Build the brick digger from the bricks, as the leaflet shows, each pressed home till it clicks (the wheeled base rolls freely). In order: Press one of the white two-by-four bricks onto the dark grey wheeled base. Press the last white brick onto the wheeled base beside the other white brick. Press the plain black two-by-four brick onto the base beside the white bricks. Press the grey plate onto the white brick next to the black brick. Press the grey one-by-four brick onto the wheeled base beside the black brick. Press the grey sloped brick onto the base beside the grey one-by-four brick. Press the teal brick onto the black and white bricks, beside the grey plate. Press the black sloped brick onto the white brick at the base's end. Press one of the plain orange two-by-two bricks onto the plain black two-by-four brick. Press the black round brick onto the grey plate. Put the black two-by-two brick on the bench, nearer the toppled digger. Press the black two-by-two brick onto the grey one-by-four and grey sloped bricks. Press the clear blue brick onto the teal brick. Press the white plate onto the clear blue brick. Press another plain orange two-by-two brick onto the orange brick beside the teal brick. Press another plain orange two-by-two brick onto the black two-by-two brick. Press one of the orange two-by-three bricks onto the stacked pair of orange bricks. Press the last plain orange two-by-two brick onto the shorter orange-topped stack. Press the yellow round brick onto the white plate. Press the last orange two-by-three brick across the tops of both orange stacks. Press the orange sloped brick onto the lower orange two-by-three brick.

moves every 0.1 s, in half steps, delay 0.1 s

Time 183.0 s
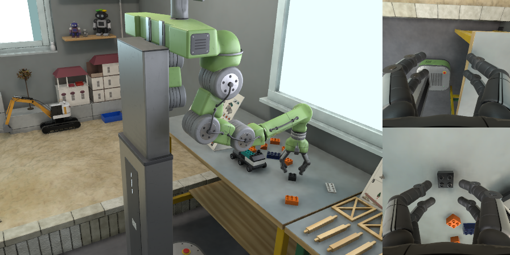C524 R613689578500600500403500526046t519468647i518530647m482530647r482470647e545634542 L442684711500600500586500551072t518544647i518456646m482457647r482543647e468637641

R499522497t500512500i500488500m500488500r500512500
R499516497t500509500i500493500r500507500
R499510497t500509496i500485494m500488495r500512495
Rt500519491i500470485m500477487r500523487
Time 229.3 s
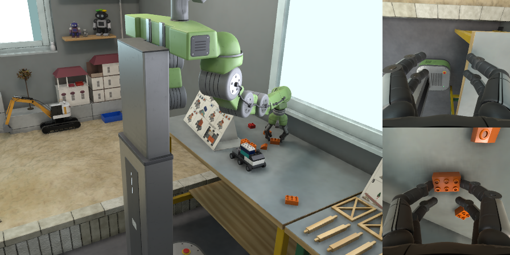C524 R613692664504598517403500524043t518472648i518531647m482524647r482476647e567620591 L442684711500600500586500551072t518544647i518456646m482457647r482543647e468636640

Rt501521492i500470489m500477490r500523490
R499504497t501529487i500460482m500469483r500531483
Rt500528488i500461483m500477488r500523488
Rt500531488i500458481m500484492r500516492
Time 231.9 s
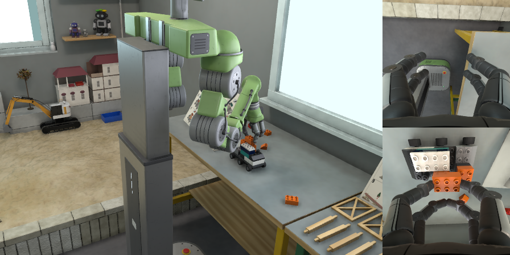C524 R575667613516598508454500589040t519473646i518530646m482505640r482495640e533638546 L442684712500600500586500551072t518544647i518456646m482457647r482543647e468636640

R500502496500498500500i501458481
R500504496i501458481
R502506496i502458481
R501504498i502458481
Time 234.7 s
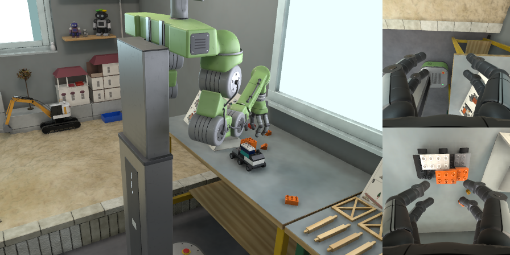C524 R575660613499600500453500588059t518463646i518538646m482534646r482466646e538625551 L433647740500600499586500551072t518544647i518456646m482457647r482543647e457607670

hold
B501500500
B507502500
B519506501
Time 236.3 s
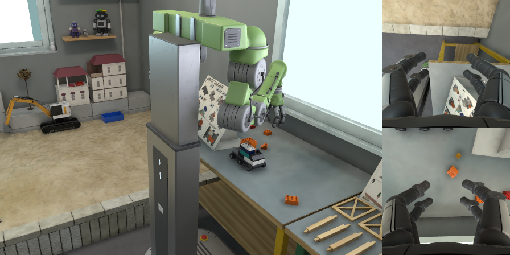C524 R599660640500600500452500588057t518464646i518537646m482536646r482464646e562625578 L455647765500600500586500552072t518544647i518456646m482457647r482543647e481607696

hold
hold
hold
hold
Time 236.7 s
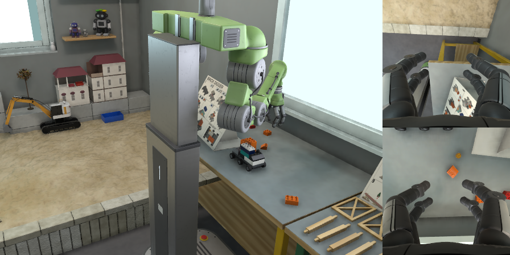C524 R600660641500600500452500588057t518464646i518537646m482536646r482464646e563625579 L456647766500600500586500552072t518544647i518456646m482457647r482543647e481607696

hold
hold
R494502503500486500500t500501500i500498500m500498500r500502500
R487506516500468500500t500505499i500492499m500493499r500507499
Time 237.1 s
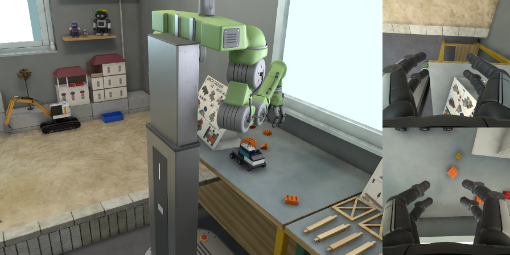C524 R599660640500600500452500588057t518464646i518537646m482536646r482464646e563625579 L455647766500600500586500552072t518544647i518456646m482457647r482543647e481607696

R480518537500446500500t500502500i500497500m500497500r500503500
R478528558500428500500t500500501i500500501m500501501r500499501
R482538581500418500500t500498501i500503501r500497501e511504556
R489546596503414499500e513496568
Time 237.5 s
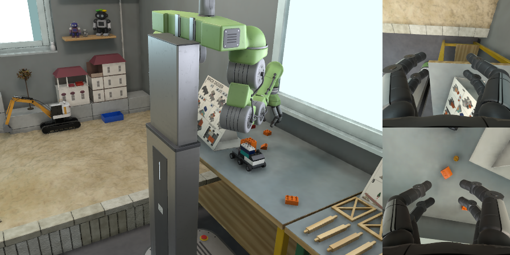C524 R596663648500600499424500565051t518466646i518533646m482532646r482467646e563626583 L456647766500600500586500552072t518544647i518456646m482457647r482543647e481607696

R499552604504416500500r500499500
R507552606504418500500
R517552604504418500500
R524552599504418500500
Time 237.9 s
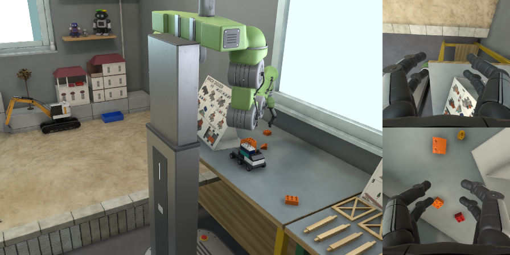C524 R596674669499600498401500511054t518465647i518535647m482534647r482465647e567625600 L456647766500600500586500552072t518544647i518456646m482457647r482543647e481607696

R531548587505420498500
R533542570505424498500
R529532543505444498500
R524522519505466498500
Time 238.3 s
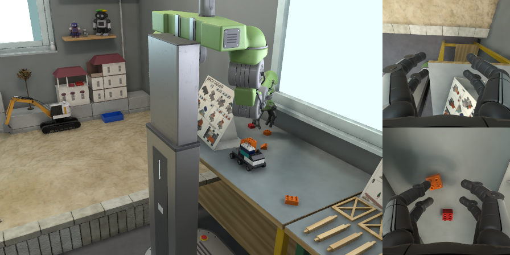C524 R601685688499600498411498455054t518465647i518535647m482534647r482465647e573619617 L456647766500600500586500552072t518544647i518456646m482457647r482543647e481607696

R514510503505484498500
R505502498
hold
hold
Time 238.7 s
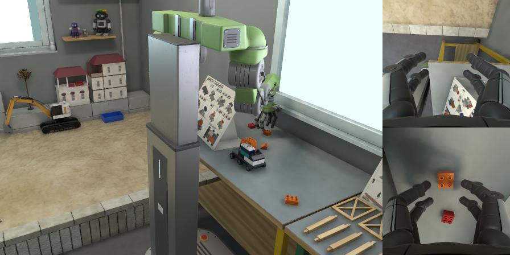C524 R605688691500600500419500441054t518465647i518535647m482534647r482465647e575618619 L456647766500600500586500552072t518544647i518456646m482457647r482543647e481607696

R500508500500500500500t500503500i500497500m500497500r500503500
R500520500t500509500i500491500m500491500r500509500
R499524497t500512500i500487500m500488500r500512500
R500522496t500513500i500487500m500487500r500512500
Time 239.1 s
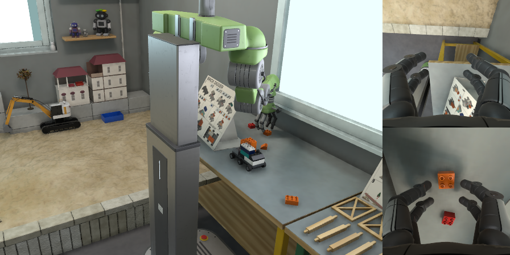C524 R605690691500600500419500441048t518468647i518532647m482532647r482468647e576619620 L456647766500600500586500552072t518544647i518456646m482457647r482543647e481607696

R499512497t500513500i500487500m500487500r500512500
R499506497t500512500i500488500m500488500r500512500
Rt500509496i500485494m500488495r500512495
Rt500518491i500470485m500478488r500523488
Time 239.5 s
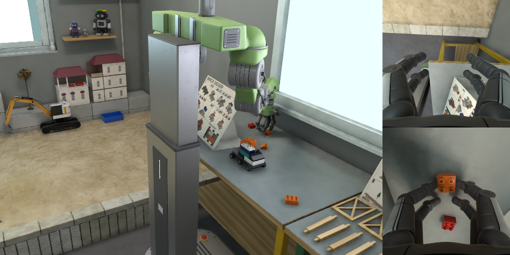C524 R605693691500600500419500441027t518480648i518523648m482517647r482482647e576620620 L456647766500600500586500552072t518544647i518456646m482457647r482543647e481607696

Rt500525486i500461477m500473482r500527482
Ri500462479m500479487r500521487
Rt500529486i500460478m500478487r500521488
Rm500478488
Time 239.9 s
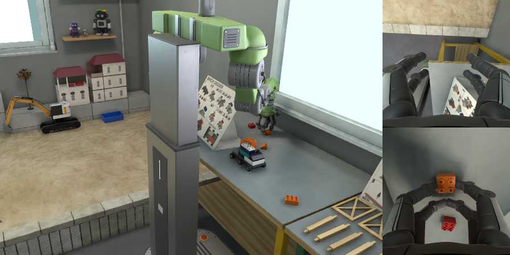C524 R605693691500600500419500441024t518480646i518521646m482505641r482495641e576620620 L456647766500600500586500552072t518544647i518456646m482457647r482543647e481607696

hold
R498498495
R496486482
R496470466500502500500
R504460437500504500500
R516456411500506500500
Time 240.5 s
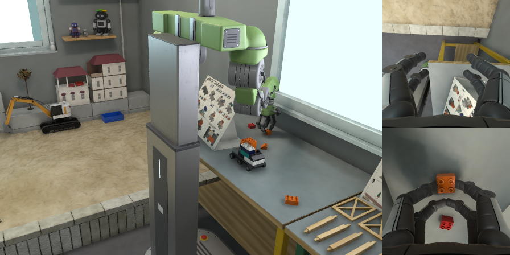C524 R604691688500600500419500442024t518480646i518521646m482504641r482494641e575622616 L456647766500600500586500552072t518544647i518456646m482457647r482543647e481607696

R528456392500506500500
R535456387497506501500
R542456387497504501500
R545458390497504501500
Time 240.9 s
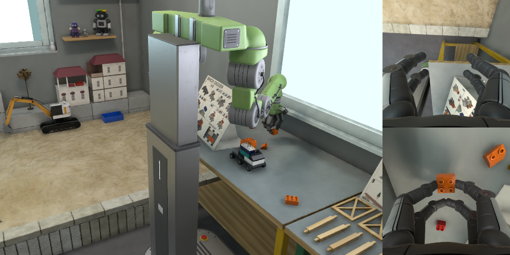C524 R609682668500600501417501445024t518480646i518521646m482504641r482494641e573626599 L456647766500600500586500552072t518544647i518456646m482457647r482543647e481607696

R549458390497504501500
R552458389497504501500
R554460390497504501500
R557460392497506501500e507492461 Le499498502
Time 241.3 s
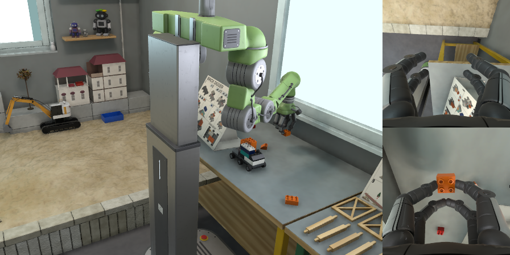C524 R619673646500600502415501447024t518480646i518521646m482504641r482494641e572625585 L456647766500600500586500552072t518544647i518456646m482457647r482543647e481607696

R561460394e512496468
R564462396496504500500e520496475
R566464406497506501500e526492480 Le499498502
R564470418497506501500e528484486
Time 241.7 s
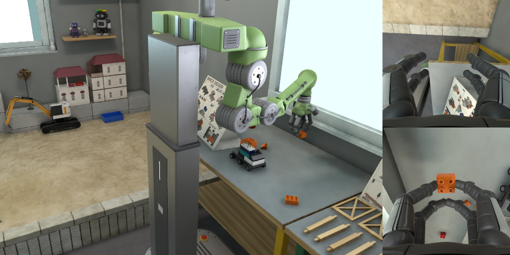C524 R631665624500600501413501450024t518480646i518521646m482504641r482494641e574623577 L456647766500600500586500552072t518544647i518456646m482457647r482543647e481607696

R556476441498504499500e529482493
R542484463
R521492482498502499500
R506494492
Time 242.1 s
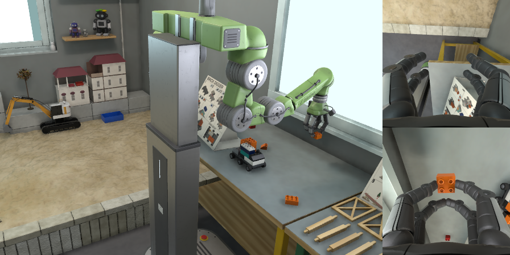C524 R643660612500600501412500453024t518480646i518521646m482504641r482494641e579621575 L456647766500600500586500552072t518544647i518456646m482457647r482543647e481606696

hold
hold
R499500497
B496504500
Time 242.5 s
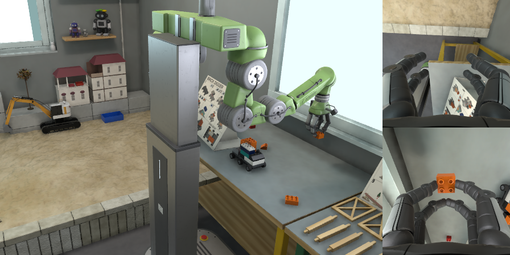C524 R644659611500600500412500453024t518480646i518521646m482504641r482494641e580620575 L455647766500600500586500552072t518544647i518456646m482457647r482543647e481606696

B488510500
B479518499
B470525499
B463532499
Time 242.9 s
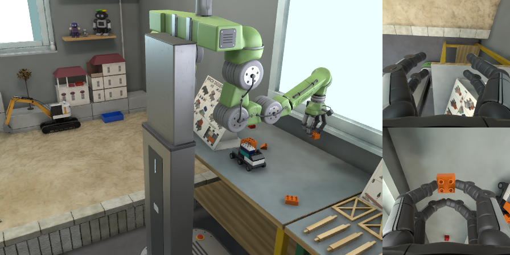C524 R637660612499600500411499454024t518480646i518521646m482504641r482494641e574620576 L450647767499600500586500551072t518544647i518456646m482457647r482543647e475606697

B457537499
B452541499
B449544499
B448545499
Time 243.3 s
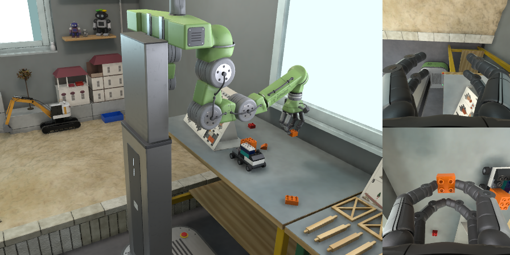C524 R612659617500600500411500454024t518480646i518521646m482504641r482494641e551620580 L425647772500600500586500551072t518544647i518456646m482457647r482543647e453606702

B448545499
B450543499
B453541499
B458537499
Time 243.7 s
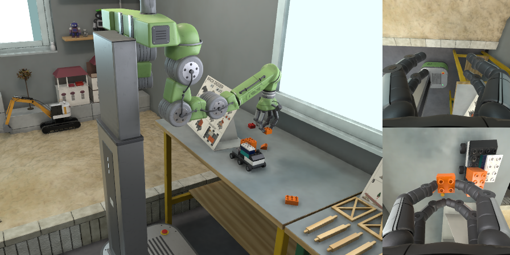C524 R584659622500600500411500454024t518480646i518521646m482504641r482494641e524620585 L397647777500600500586500551072t518544647i518456646m482457647r482543647e426606707

B463531499
B470525499
B479518500
B488511500
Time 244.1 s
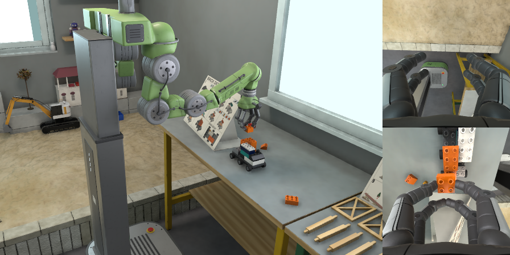C524 R565659625500600500411500454024t518480646i518521646m482504641r482494641e504620589 L379647781500600500586500551072t518544647i518456646m482457647r482543647e406606711

hold
hold
hold
hold
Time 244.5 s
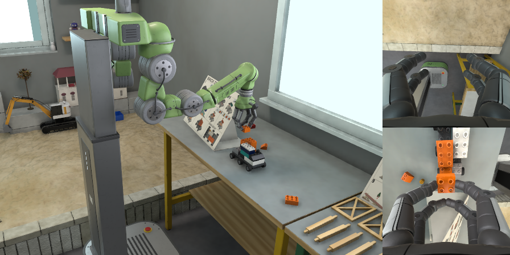C524 R564660625500600500411500454024t518480646i518521646m482504641r482494641e499620589 L377647781500600500586500551072t518544647i518456646m482457647r482543647e402606712

hold
hold
hold
hold
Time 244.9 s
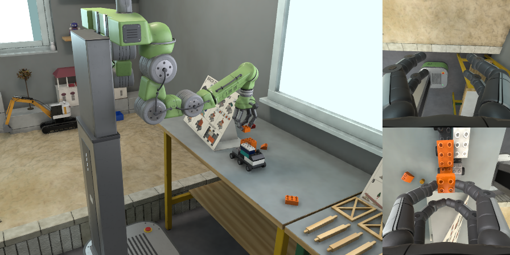C524 R563659625500600500411500454024t518480646i518521646m482504641r482494641e499620589 L377647782500600500586500551072t518544647i518456646m482457647r482543647e402606712

hold
hold
R501510494
R501520489
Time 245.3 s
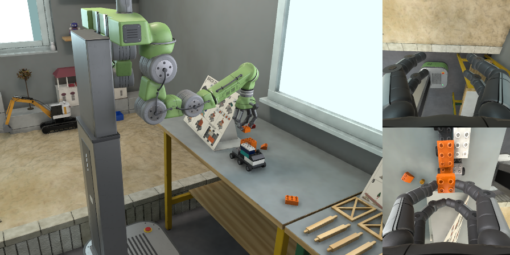C524 R564660625500600500411500454024t518480646i518521646m482504641r482494641e499620590 L377647782500600500586500551072t518544647i518456646m482457647r482543647e402606712

R500526491
R501524494
R502514496
hold
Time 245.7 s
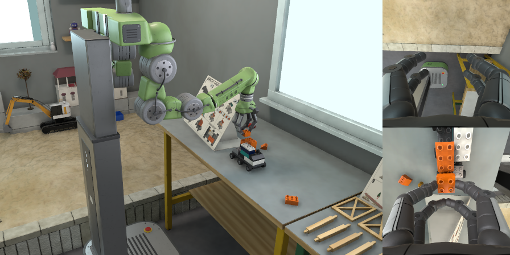C524 R564665624500600500411500454024t518480646i518521646m482504641r482494641e499623589 L377647782500600500586500551072t518544647i518456646m482457647r482543647e402606712

hold
hold
R496500498
R496504498
R499512497
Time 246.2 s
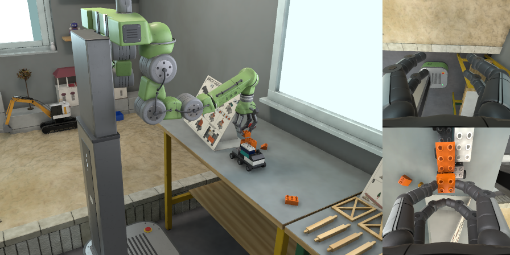C524 R564665624500600500411500454024t518480646i518521646m482504641r482494641e499624589 L377647782500600500586500551072t518544647i518456646m482457647r482543647e402606712

R499516497
R500516496
R500514496501498498500
R499510497
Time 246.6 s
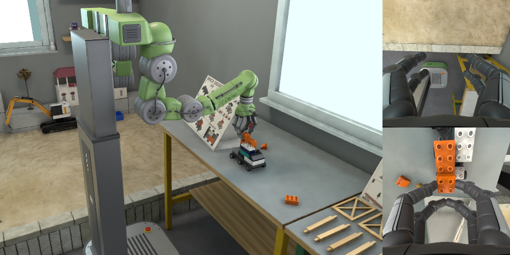C524 R564668624500600500411500454024t518480646i518521646m482504641r482494641e499626589 L377647782500600500586500551072t518544647i518456646m482457647r482543647e402606712

R499506497
R499504497
R499506497
R499510497
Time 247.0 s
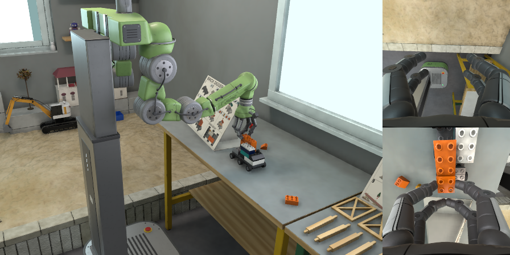C524 R564670624501600500411501454024t518480646i518521646m482504641r482494641e498627588 L377647782500600500586500551072t518544647i518456646m482457647r482543647e402606712

R498516495
R497520494
R497524494
R496520495
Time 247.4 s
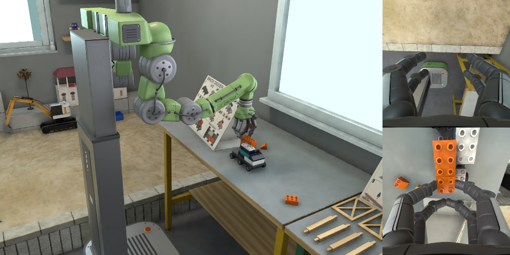C524 R564671624502600500411501454024t518480646i518520646m482504641r482494641e498629588 L377647782500600500586500551072t518544647i518456646m482457647r482543647e402606712

hold
hold
hold
R497508496t500515494i500478492m500489494r500512494
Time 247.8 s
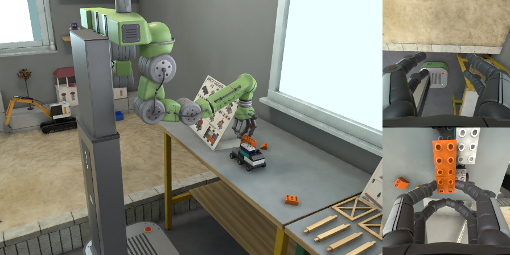C524 R564672624502600500412502453024t518480646i518520646m482504641r482494641e498629588 L377647782500600500586500551072t518544647i518456646m482457647r482543647e402607712

R499500497t500499500i500499500m500499500r500501500
R498500499i500501500m500501500r500499500
Rt500499500i500501500m500501500r500499500
R499500497t500499500i500501500m500501500r500498500
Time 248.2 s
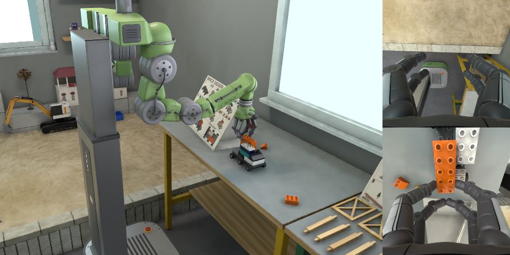C524 R564671624501600500411501454028t518478646i518522647m482506642r482493642e498628588 L377647782500600500586500551072t518544647i518456646m482457647r482543647e402607712

R500494496502502501500t500498500i500502500m500502500r500498500
R506482489500510500500t500493500i500507500m500514502r500487502
R514468482500524500500t500492500m500517504r500485504
R530464468500552500500t500496500i500503500m500516504r500485504
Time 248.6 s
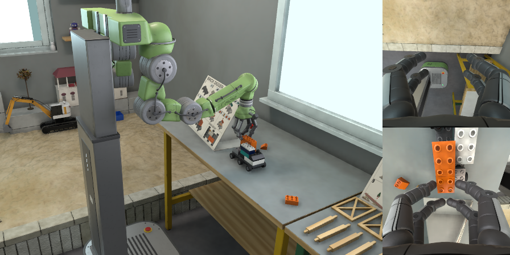C524 R564670623501600500410501456034t518475647i518525647m482510642r482489642e498628588 L377647782500600500586500551072t518544647i518456646m482457647r482543647e402606712

R543468457502576501500t500501500m500510503r500490503e533478497
R551478454502592501500m500506501e537476494 Le500500500
R553486460500600500500e542484497
R552496469499602502500r500498500e540494501
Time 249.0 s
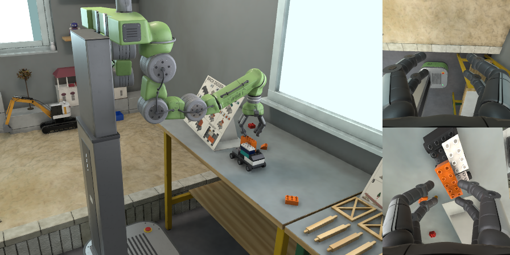C524 R572664616500600501400500504041t518471647i518528647m482526647r482474646e504623587 L377647782500600500586500551072t518544647i518456646m482457647r482543647e402606712

R550500478500602500500m500501500e540496501
R545506487500602500500
R539512495500600500500
R533516506498600499500
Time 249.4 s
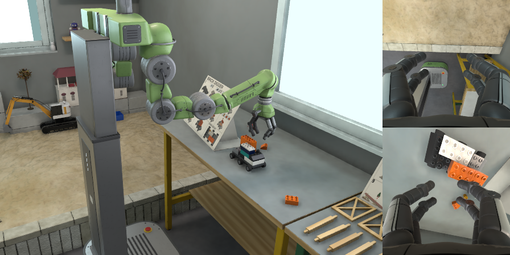C524 R583664612499600500429499570040t518472647i518528647m482527647r482472646e513622588 L377647782500600500586500551072t518544647i518456646m482457647r482543647e402607712

R527520514499602497500
R520524522501602498500
R514526530501602498500
R507528539501602498500
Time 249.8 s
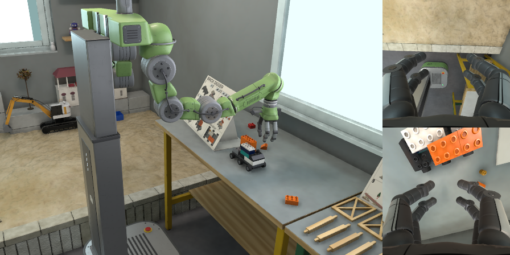C524 R589668614499600500494500600040t518472647i518528647m482527647r482472646e520627590 L377647782500600500586500551072t518544647i518456646m482457647r482543647e402607712

R498532546501602498500
R489536555501602498500
R483538559501600498500
R474544563503596499500
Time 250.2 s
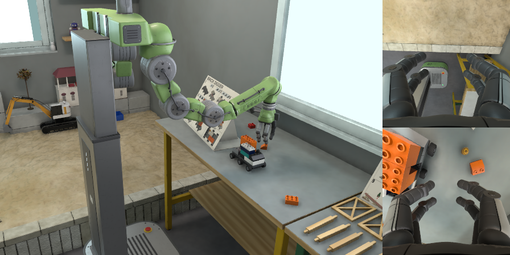C524 R589675625500600499562501578040t518472647i518528647m482527647r482472646e521634595 L377647782500600500586500551072t518544647i518456646m482457647r482543647e402607712

R469546560503586499500
R472544544502556501500
R482538527500526500500
R490524511
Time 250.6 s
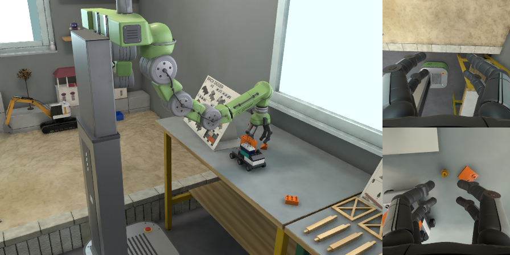C524 R584684637499600500595501532040t518472647i518528647m482527647r482472646e519639600 L377647782500600500586500551072t518544647i518456646m482457647r482543647e402607712

hold
R499498497503500499500
hold
hold
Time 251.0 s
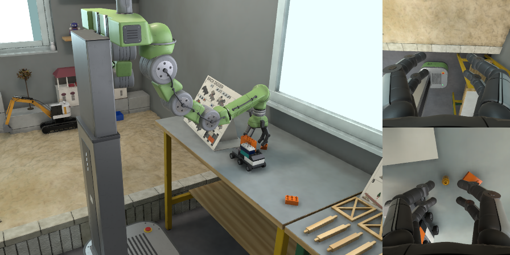C524 R583688639500600500596500528040t518472647i518528647m482527647r482472646e518640601 L377647782500600500586500551072t518544647i518456646m482457647r482543647e402607712

R498510495t500503500i500497500m500497500r500503500
R499522493t500505500i500495500m500495500r500505500
R499526493i500495500
R499522497t500505500i500495500m500495500r500505500
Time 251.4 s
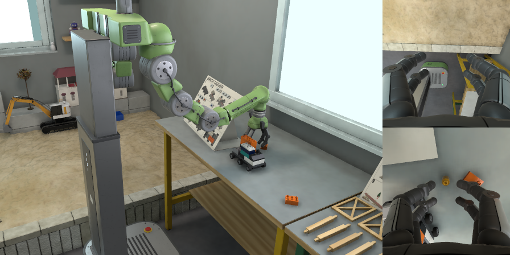C524 R583690638500600500596500528035t518475647i518526647m482525647r482474646e517641600 L377647782500600500586500551072t518544647i518456646m482457647r482543647e402607712

R499514497t500505500i500495500m500495500r500505500
R499508497t500505500i500495500m500495500r500505500
R499502497t500505500i500495500m500495500r500505500
Rt500505500i500495500m500495500r500505500
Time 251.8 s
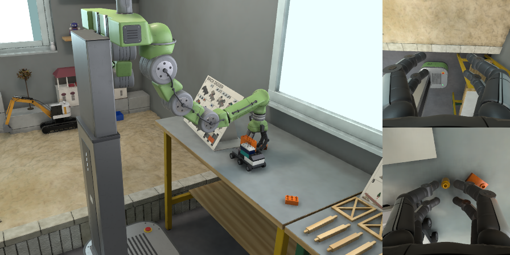C524 R583693638500600500596500528023t518481647i518520647m482520647r482480646e517642600 L377647782500600500586500551072t518544647i518456646m482457647r482543647e402607712

Rt500505500i500495500m500495500r500505500
Rt500505500i500495500m500495500r500505500
Rt500505500i500495500m500495500r500505500
Rt501500500i500500499m500495500r500505500
